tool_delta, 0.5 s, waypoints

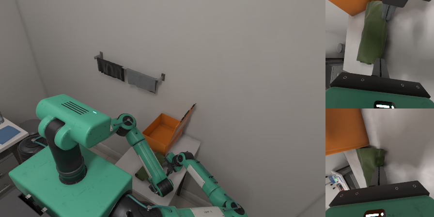R 117 1031 745, -49 81 33, 67 59 -44, 2. L 42 1030 626, -26 76 59, 67 59 -45, 2. Base. Camera 1063, 6 61 79, 99 -10 0

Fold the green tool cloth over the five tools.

R500504507500500500501 L497504507500500501501 B500500500
